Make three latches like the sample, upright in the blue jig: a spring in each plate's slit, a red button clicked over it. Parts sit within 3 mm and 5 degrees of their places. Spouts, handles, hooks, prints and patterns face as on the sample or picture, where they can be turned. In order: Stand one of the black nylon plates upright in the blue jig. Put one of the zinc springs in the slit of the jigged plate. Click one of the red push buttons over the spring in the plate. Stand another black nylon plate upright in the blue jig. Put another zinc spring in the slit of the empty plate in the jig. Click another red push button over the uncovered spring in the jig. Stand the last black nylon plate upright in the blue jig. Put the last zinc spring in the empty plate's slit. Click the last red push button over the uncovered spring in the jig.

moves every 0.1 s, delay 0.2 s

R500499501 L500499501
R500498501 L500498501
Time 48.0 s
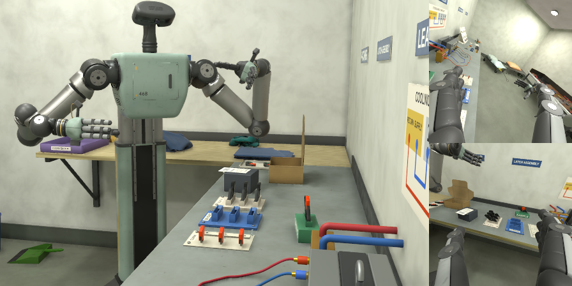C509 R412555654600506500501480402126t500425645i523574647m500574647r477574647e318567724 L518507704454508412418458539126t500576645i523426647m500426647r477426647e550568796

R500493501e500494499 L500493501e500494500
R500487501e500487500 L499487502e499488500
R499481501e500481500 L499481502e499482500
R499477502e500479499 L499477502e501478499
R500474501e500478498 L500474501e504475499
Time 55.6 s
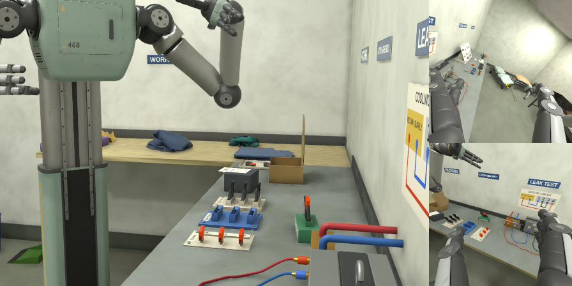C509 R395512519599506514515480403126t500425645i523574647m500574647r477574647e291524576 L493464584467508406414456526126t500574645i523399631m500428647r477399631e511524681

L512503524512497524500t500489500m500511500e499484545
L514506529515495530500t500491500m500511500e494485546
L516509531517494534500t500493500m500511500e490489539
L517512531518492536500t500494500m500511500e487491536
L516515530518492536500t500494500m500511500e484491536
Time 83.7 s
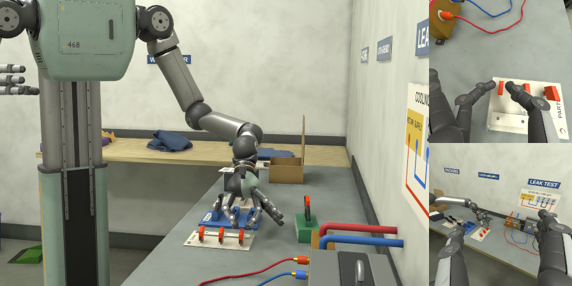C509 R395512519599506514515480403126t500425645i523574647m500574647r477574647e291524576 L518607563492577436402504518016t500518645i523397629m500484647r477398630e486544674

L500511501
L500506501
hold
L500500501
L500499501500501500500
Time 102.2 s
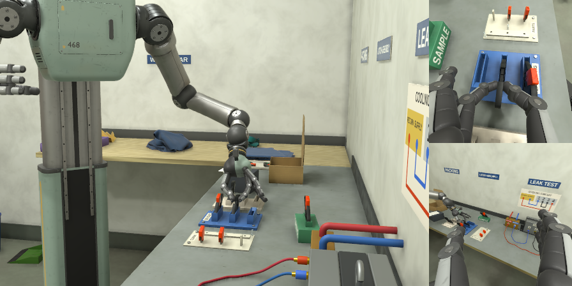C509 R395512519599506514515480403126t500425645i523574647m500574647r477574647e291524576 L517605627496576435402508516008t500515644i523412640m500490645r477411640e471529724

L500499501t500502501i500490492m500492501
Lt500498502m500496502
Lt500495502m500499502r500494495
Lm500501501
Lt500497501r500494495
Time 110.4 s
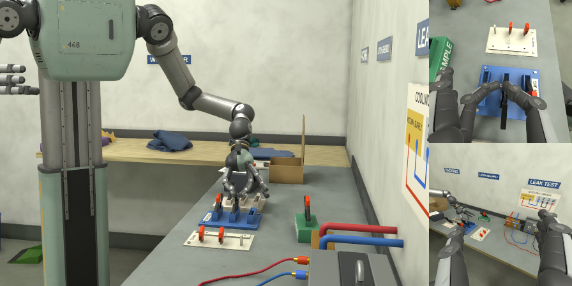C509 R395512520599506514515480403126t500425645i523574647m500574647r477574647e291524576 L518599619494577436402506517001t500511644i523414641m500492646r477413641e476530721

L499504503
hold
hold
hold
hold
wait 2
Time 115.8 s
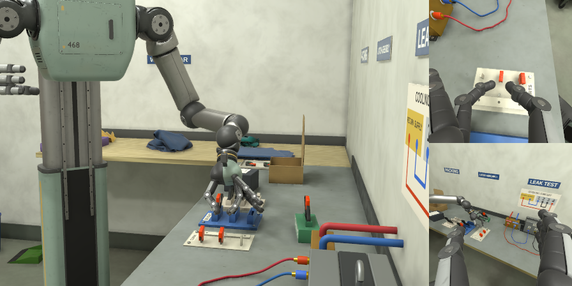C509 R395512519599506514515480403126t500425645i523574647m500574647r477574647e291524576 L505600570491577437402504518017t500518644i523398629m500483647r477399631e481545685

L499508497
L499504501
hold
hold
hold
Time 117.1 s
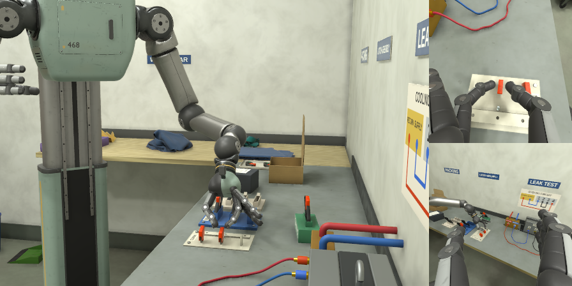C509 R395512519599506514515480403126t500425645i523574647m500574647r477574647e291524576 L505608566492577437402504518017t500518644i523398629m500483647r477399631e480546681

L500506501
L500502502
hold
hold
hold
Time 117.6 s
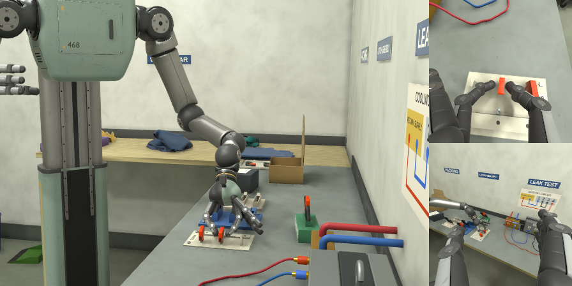C509 R395512519599506514515480403126t500425645i523574647m500574647r477574647e291524576 L505612566491576436402504518017t500518644i523398629m500483647r477399631e479546680

Lt500498500m500504500r500498498
Lt500496500m500505500
Lm500505500
Lt500496501m500505500r500498498
Lt500496501m500505500
Lt500501500m500505500
Lt500495498m500508497
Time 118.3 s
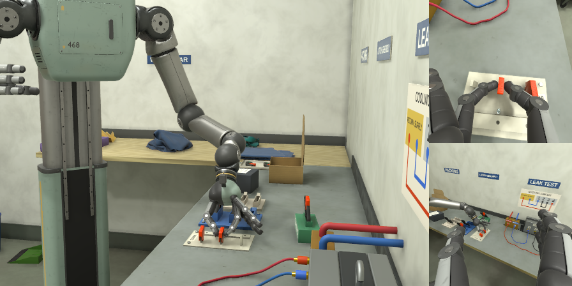C509 R395512519599506514515480403126t500425645i523574647m500574647r477574647e291524576 L505612566491576436402504518007t500514645i523398629m500489647r477400631e479546680

Lt500484492i500503502m500524487r500501500
Lt500473485i500506505m500536475r500503503
Lt500471483i500507505m500539471r500506505
L500496501i500506505m500539471r500506504
L500491501i500506505r500506504
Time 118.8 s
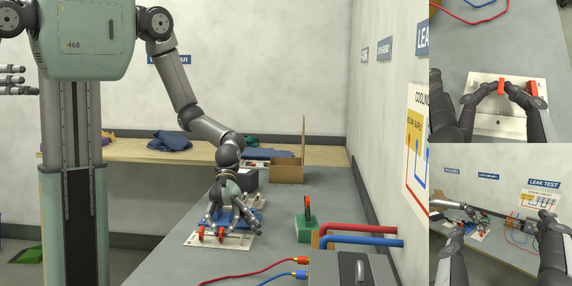C509 R395512519599506514515480403126t500425645i523574647m500574647r477574647e291524576 L505612566491576436402504518003t500512644i523402633m500492646r477404635e479546680

L500483502i500507504r500505503
L500474502i500507505r500507504
L502471513i500506504r500507504
L505474531i500507504r500507504
L509480546500500500500i500505503r500506503
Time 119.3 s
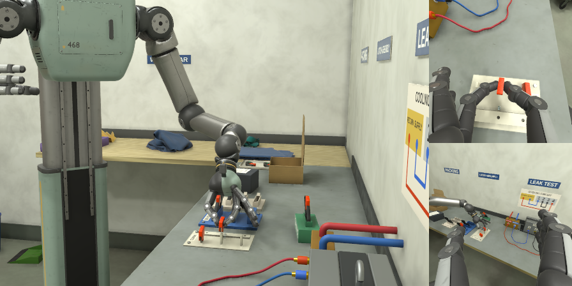C509 R395512519599506514515480403126t500425645i523574647m500574647r477574647e291524576 L505602568492576436402504518002t500512644i523411640m500492646r477414641e480545683

L511487553
L511492555500500499500t500473485i500503501r500504502
L511493554r500504502
L511495551
L511498549i500504501
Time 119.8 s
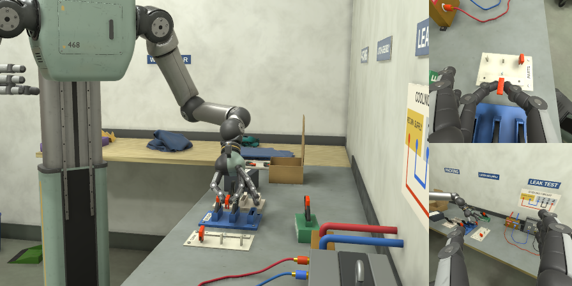C509 R395512520599506514515480403126t500425645i523574647m500574647r477574647e291524576 L511595595493577436402506517002t500512644i523418643m500492646r477420644e480538706

L509501543
L507504532
L504506521
L502505512
hold
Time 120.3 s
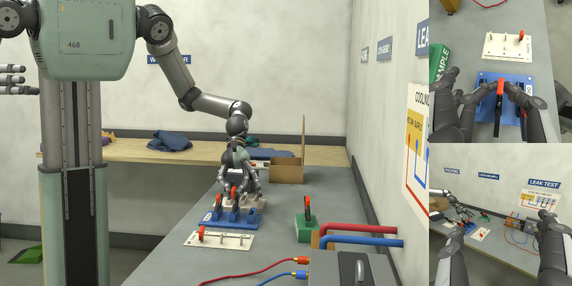C509 R395512520599506514515480403126t500425645i523574647m500574647r477574647e291524576 L515596615493576436402505517002t500512644i523422644m500492646r477422645e476531719

L500500502
hold
hold
hold
hold
hold
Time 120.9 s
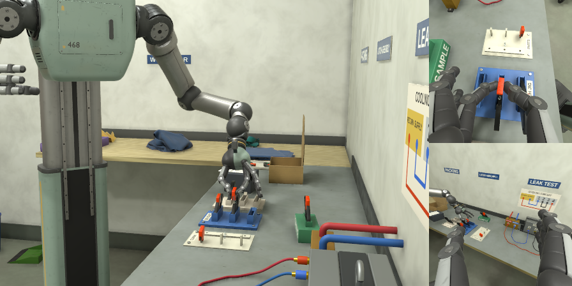C509 R395512519599506514515480403126t500425645i523574647m500574647r477574647e291524576 L515597616493577436402505517002t500512644i523422644m500492646r477422645e476530720

hold
L500501503499498499500
L501502506499497498500
L501503508
L501503508
L501504507
L501504506
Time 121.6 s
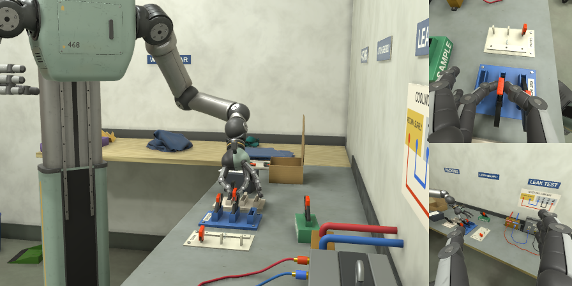C509 R395512520599506514515480403126t500425645i523574647m500574647r477574647e291524576 L516598619496576435401507515002t500512644i523422644m500492646r477422645e473530722

L501502506
L501501506
L500502505
L500503503
L500505502
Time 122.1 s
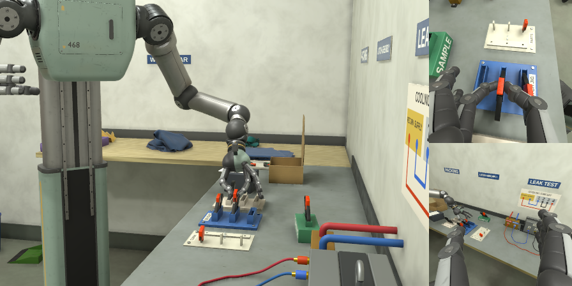C509 R395512519599506514515480403126t500425645i523574647m500574647r477574647e291524576 L516600621496576435401507515002t500512644i523422644m500492646r477422645e472530723

L500506501
hold
hold
hold
L499502501
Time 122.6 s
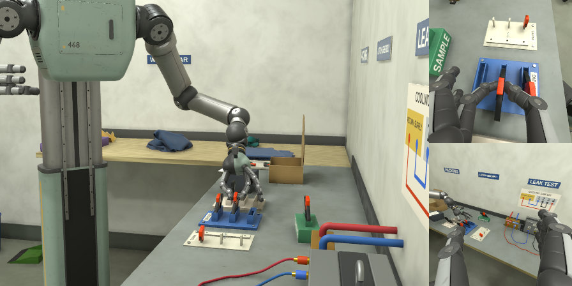C509 R395512519599506514515480403126t500425645i523574647m500574647r477574647e291524576 L516602622496576435401507515002t500512644i523422644m500492646r477422645e472530722

L499504501
L500505500
L500505501
L500507501
L499511502
L499514502
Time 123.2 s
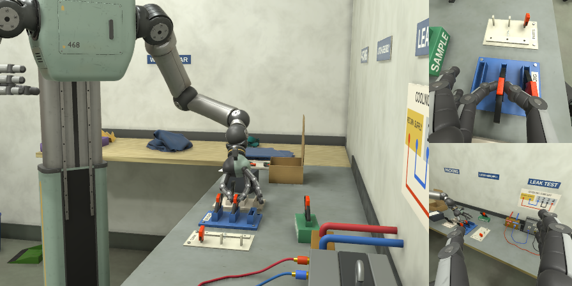C509 R395512519599506514515480403126t500425645i523574647m500574647r477574647e291524576 L516604621496576435401507515002t500512644i523422644m500492646r477422645e472531721

L500517502
L500517502
hold
hold
hold
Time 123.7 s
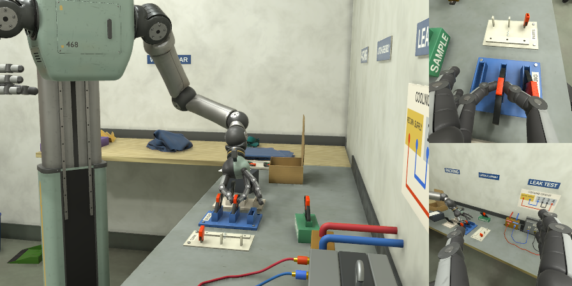C509 R394512520599506514515480403126t500425645i523574647m500574647r477574647e291524576 L516605621496575434401509515002t500510643i523422644m500491645r477422645e471531721

L500507502
L500499502
L500496502
L500494502
L500494501
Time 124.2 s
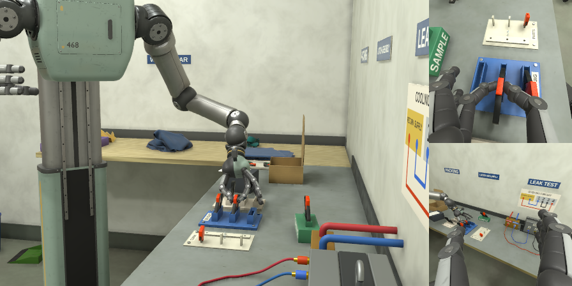C509 R395512519599506514515480403126t500425645i523574647m500574647r477574647e291524576 L516604621496576435401507515002t500511643i523422644m500491645r477422645e472531722

hold
hold
hold
hold
hold
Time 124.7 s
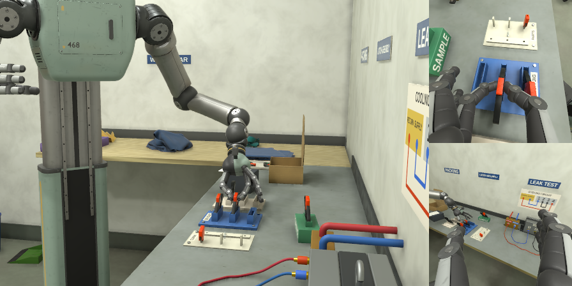C509 R395512520599506514515480403126t500425645i523574647m500574647r477574647e291524576 L516602621496576435401507515002t500511643i523422644m500491646r477422645e472531722

hold
hold
L499499501
hold
hold
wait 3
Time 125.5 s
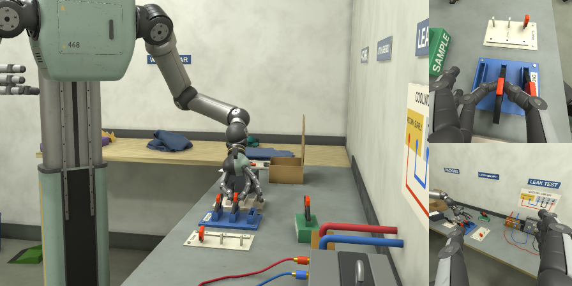C509 R395512519599506514515480403126t500425645i523574647m500574647r477574647e291524576 L516602621496576435401507515002t500511643i523422644m500491646r477422645e472531722

L499502501
L500504501
L500504501
L500503501
hold
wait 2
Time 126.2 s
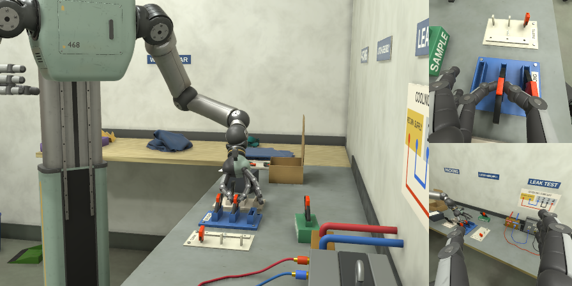C509 R395512519599506514515480403126t500425645i523574647m500574647r477574647e291524576 L516604621496576435401507515002t500511643i523422644m500491646r477422645e472531721

Lt500507499i500489495m500503497r500487493
Lt500514499i500483490m500493499r500483490
Lt500513498i500483490r500483490
Lt500514498i500484489m500493499r500485489
Lt500503501i500489492m500492501r500489491
Lt500496502i500492494m500496501
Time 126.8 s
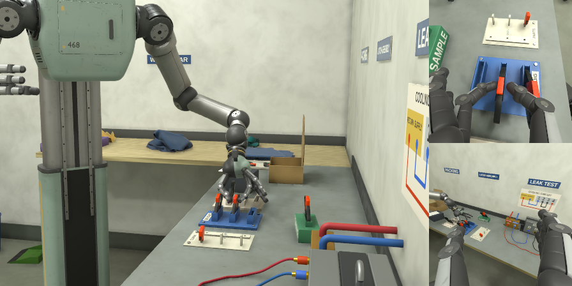C509 R395512519599506514515480403126t500425645i523574647m500574647r477574647e291524576 L516604621496576435401507515019t500522642i523404635m500485644r477403634e472531721

Lm500499502r500494495
Lt500495502i500498498
hold
Lr500499499
hold
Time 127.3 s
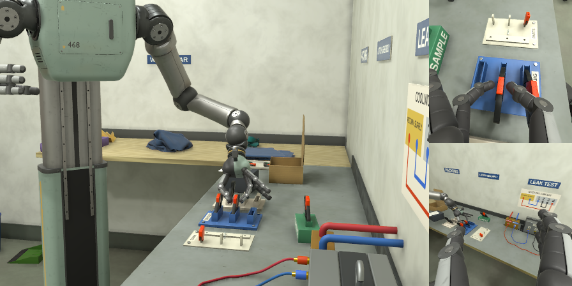C509 R395512519599506514515480403126t500425645i523574647m500574647r477574647e291524576 L516604621496576435401507515019t500519644i523397629m500482646r477396628e472531721

hold
L499493501i500501501r500501501
L499486502t500498499m500503499r500502502
L499478510t500494498i500505504m500509497r500504504
L499475520t500500501i500500501m500500501r500501501
L500481535500501501500t500496499i500502502m500505499r500501501
L500492548t500502501i500498498m500496502r500499499
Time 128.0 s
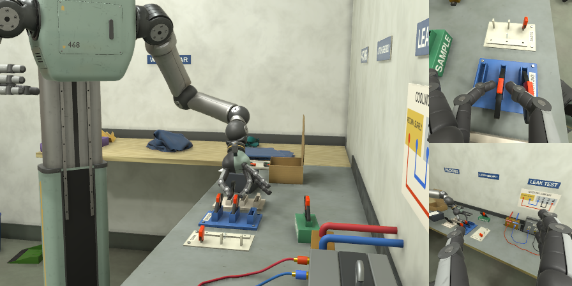C509 R395512519599506514515480403126t500425645i523574647m500574647r477574647e291524576 L516597624496576435401507515011t500516644i523399630m500487645r477398630e471527726

L500499553500501501500t500502501r500499499
L500500555
L500500554500501500500
L499501552500501501500r500498498
L500503549500501501500
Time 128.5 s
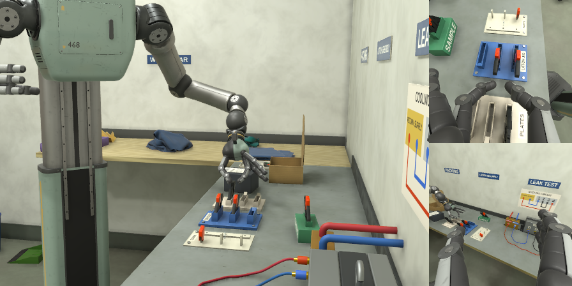C509 R395512520599506514515480403126t500425645i523574647m500574647r477574647e291524576 L516594650494576436401506516015t500518645i523398629m500484646r477399631e463516739

L500504546e489493507
L500506535e491500502
L500508524e496501500
L499508513501501500500
L499506505
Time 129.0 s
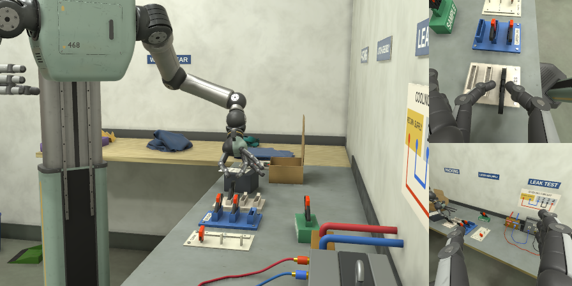C509 R395512520599506514515480403126t500425645i523574647m500574647r477574647e291524576 L516596673493576435402505517016t500518645i523398629m500484647r477399631e458511742

hold
hold
hold
hold
hold
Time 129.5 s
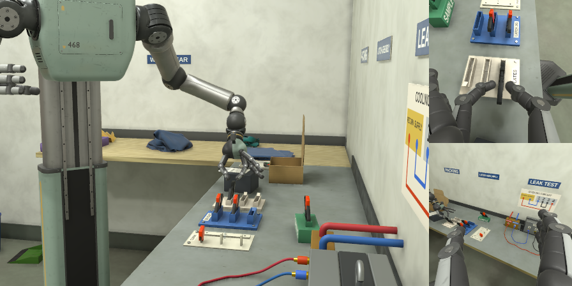C509 R395512520599506514515480403126t500425645i523574647m500574647r477574647e291524576 L516598675492577436402505518016t500518645i523398629m500484647r477399631e459511742

L500500499
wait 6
L500504500
L500509500
L500511500
L500511501
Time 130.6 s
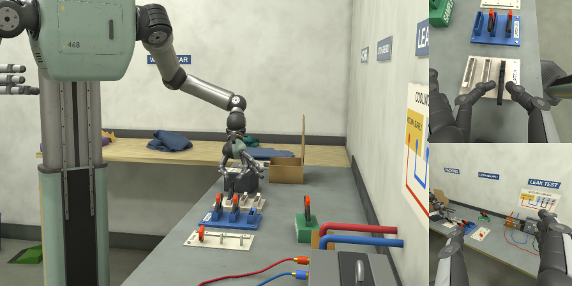C509 R395512520599506514515480403126t500425645i523574647m500574647r477574647e291524576 L516599675492577436402505518016t500518645i523398629m500484647r477399631e459512742

L500509501500499500500
L500505501
hold
L499500500
hold
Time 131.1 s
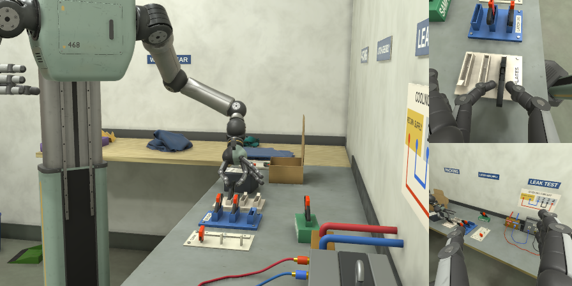C509 R395512520599506514515480403126t500425645i523574647m500574647r477574647e291524576 L516604675493576436402505517016t500518645i523398629m500484647r477399631e460514740

hold
Lt500498500m500502500r500498498
Lt500495500m500505500
hold
Lt500495500m500505500
Lt500495500m500505500
Lt500499500m500501500
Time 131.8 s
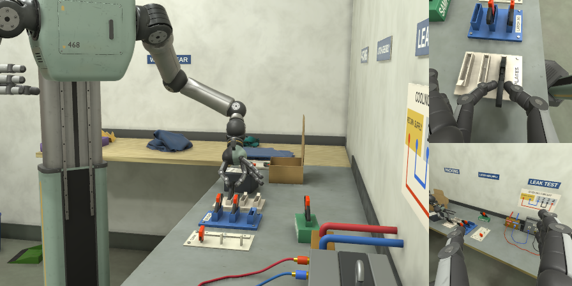C509 R395512520599506514515480403126t500425645i523574647m500574647r477574647e291524576 L516604675493577436402505517008t500514645i523398629m500488647r477400631e460514740

Lt500489495i500501501m500517492r500499499
Lt500479488i500503503m500532480r500502502
L500499500t500472482i500506505m500541470r500505504
L500495500i500506505m500539472r500507505
L500489500t500473484i500506505m500540472r500507505
L500481500i500506505r500507505
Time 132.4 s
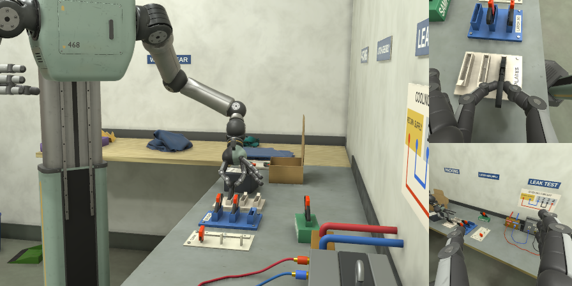C509 R395512520599506514515480403126t500425645i523574647m500574647r477574647e291524576 L516604675493577436402505517003t500511644i523401632m500490646r477403634e460514741

L502476498t500474485i500507505r500507504
L513478486i500507504r500507504
L525484473i500507504r500506503
L532490464i500507504r500506503
L532494460i500507504m500540471r500506503
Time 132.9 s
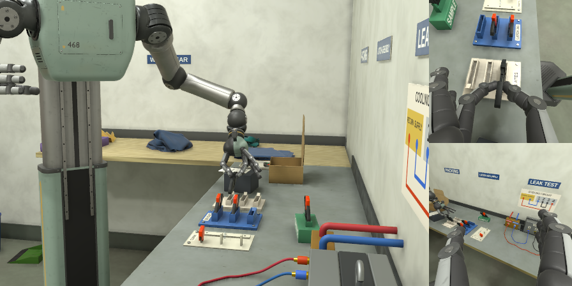C509 R395512520599506514515480403126t500425645i523574647m500574647r477574647e291524576 L519594671493577436402505517003t500511644i523411639m500490646r477414641e464512741

L525498458499500500500i500507504r500506503
L518499455i500507503
L508500452
L500501452
L495502455
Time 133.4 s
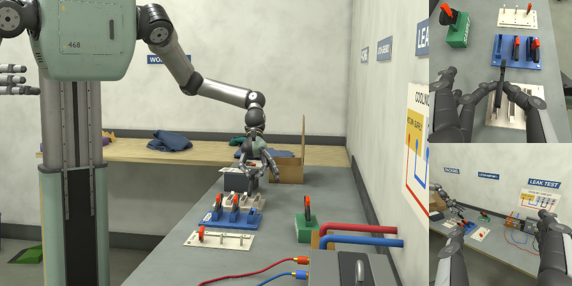C509 R395512520599507514515480403126t500425645i523574647m500574647r477574647e291524576 L534592648493576436402505517003t500511644i523420644m500490646r477421645e480519730

L493502460
L494503470
L496504480
L497504490
L498503496
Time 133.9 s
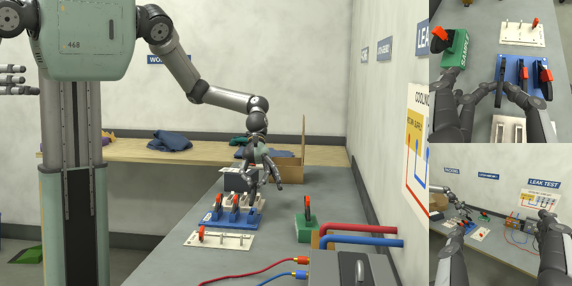C509 R395512519599506514515480403126t500425645i523574647m500574647r477574647e291524576 L532594626493576436402505517003t500511644i523422645m500490646r477422645e484526721

L499501499
L499500500500500499500
hold
hold
hold
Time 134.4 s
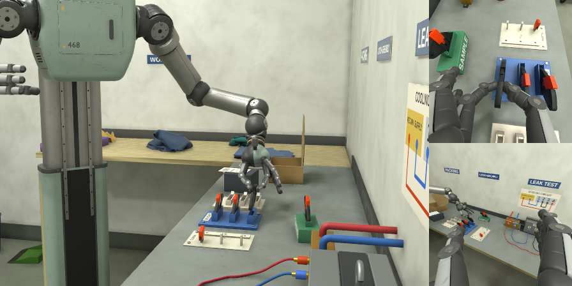C509 R395512520599506514515480403126t500425645i523574647m500574647r477574647e291524576 L531596624493576436402506517003t500511644i523422645m500490646r477422645e484526720

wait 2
L499504501499498499500
L498508501499497497500
L498511501
L499513501
L500514501
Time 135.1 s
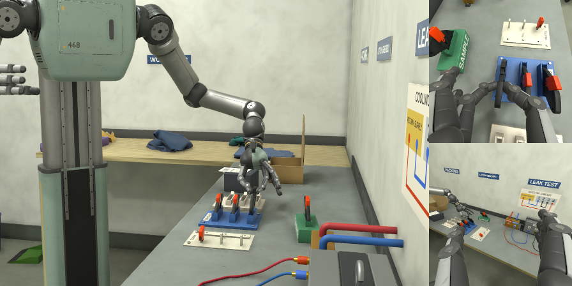C509 R395512520599506514515480403126t500425645i523574647m500574647r477574647e291524576 L531599624497576435401508515003t500511644i523422645m500490646r477422645e481528720

L500512501
L500508501
L500505501
hold
hold
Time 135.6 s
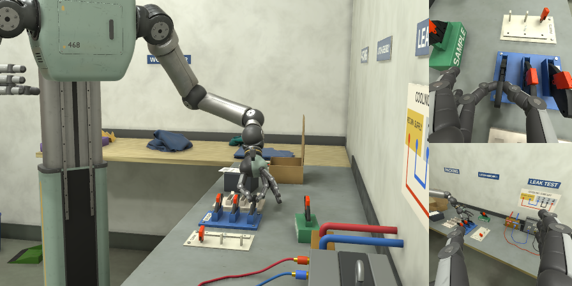C509 R395512519599506514515480403126t500425645i523574647m500574647r477574647e291524576 L531605624497576435401508515003t500511644i523422645m500490646r477422645e480530718

hold
Lt500492495i500493497m500523486r500493496
Lt500514500i500484491m500493499r500483490
Lt500514499i500483490
L499500501t500513498i500484489m500493499r500484489
Lt500507500i500487491m500490501r500488490
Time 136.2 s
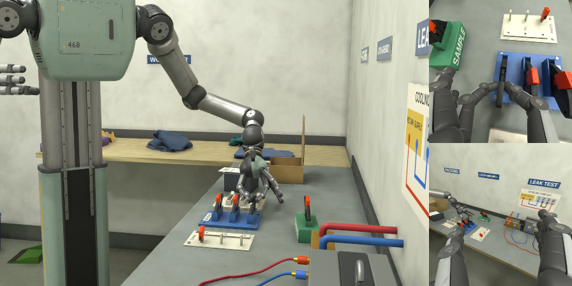C509 R395512519599506514515480403126t500425645i523574647m500574647r477574647e291524576 L531605624497576435401508515012t500518643i523410639m500488644r477409638e480530718

Lt500499501i500491493m500496501
Lt500496502i500494495m500498502
Lt500495502
Li500496496
Lr500499500
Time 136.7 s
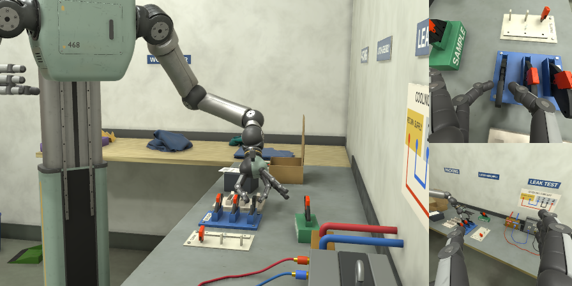C509 R395512519599506514515480403126t500425645i523574647m500574647r477574647e291524576 L531605624497576435401508515023t500521644i523399631m500481646r477397628e480530718

Lm500501500
hold
L499498501t500498500i500500499r500502502
L499493501t500499500m500501500
L499487499t500494498i500501501m500509497r500503502
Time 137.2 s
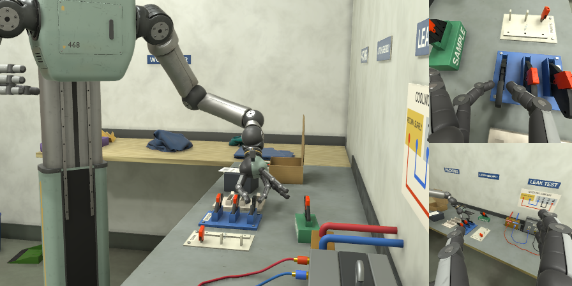C509 R395512519599506514515480403126t500425645i523574647m500574647r477574647e291524576 L531605624497576435401508515020t500519645i523398630m500482646r477396628e480530718

L494481489t500499500i500498498m500501500r500501500
L488480477499501501500t500497499m500502499
L481488464498501501500t500492498i500499499m500509497r500502502
L476497456498501502500t500499500i500497497m500500501r500499499
L474501452497501502500t500495498i500498498m500507498r500501501
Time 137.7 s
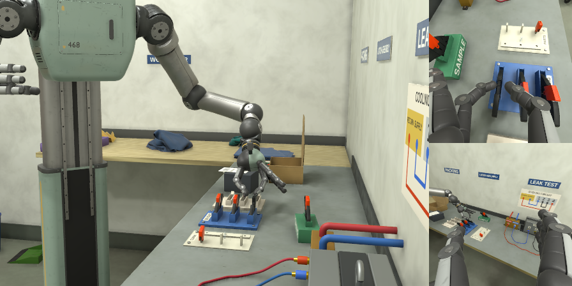C509 R395512520599506514515480403126t500425645i523574647m500574647r477574647e291524576 L526597615496575434401508515011t500515644i523401632m500487645r477398629e481531716

L475502453497501502500t500504502i500496496m500494503r500498499
L474504453497501502500i500497498
L475507454498501502500t500504502
L479514459498501501500i500496496
L483521466498501501500m500499500
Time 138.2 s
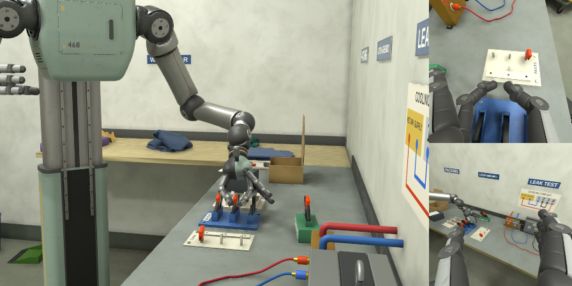C509 R395512519599506514515480403126t500425645i523574647m500574647r477574647e291524576 L513600589492572431402505517013t500516645i523400632m500485647r477397629e479541701

L489523479t500501500i500498498
L495520490
L498514496
L499508499
hold
